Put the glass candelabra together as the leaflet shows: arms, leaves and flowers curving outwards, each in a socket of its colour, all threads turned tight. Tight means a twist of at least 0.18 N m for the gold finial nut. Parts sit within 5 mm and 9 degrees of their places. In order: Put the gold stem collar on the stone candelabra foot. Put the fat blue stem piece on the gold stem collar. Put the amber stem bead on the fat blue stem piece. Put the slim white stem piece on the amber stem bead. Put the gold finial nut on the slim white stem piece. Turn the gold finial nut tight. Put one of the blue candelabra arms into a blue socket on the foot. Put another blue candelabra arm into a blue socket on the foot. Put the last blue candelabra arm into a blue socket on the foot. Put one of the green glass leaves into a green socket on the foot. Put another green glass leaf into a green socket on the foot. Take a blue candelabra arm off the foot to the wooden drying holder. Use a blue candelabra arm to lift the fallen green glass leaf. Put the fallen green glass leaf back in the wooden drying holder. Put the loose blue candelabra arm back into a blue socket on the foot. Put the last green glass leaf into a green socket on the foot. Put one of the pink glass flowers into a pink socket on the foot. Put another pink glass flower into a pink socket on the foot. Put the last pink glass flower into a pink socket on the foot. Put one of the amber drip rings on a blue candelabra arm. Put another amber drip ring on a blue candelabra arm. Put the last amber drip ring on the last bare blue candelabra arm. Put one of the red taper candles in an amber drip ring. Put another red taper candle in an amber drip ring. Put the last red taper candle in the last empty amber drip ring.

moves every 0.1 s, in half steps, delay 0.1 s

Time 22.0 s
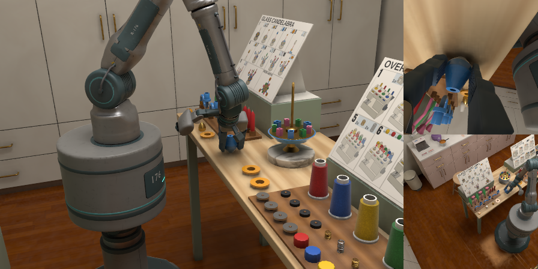C521 R513636573492587549401500485043e479494553

R527416492
R547402489
R560398485500502500500
R568396485
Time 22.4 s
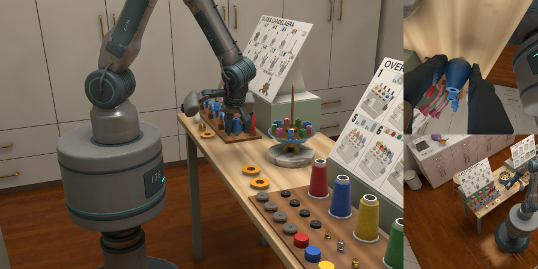C521 R520620571492587549401500485043e471489555

R566394485501500498500
R565394486501500498500
R565392486
R565392486
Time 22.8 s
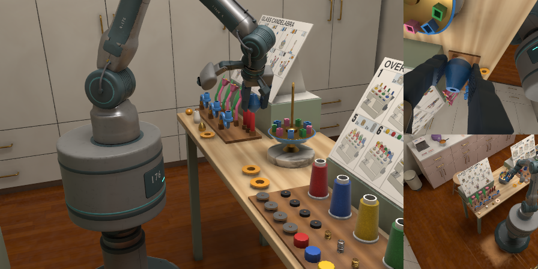C521 R535596568493587549401500485043e465486557

R566394483501500498500
R569398478503502497500
R571408473
R572432469501504498500
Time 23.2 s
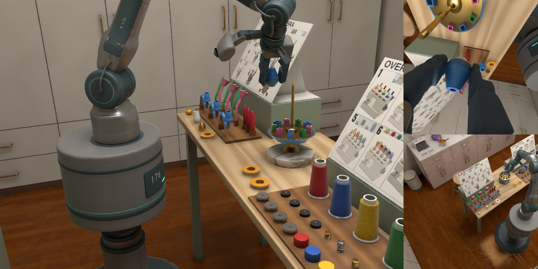C521 R549576563494587549401501486043e467487556

R570458467
R554486472500502500500
R538502479
R518506489500502500500
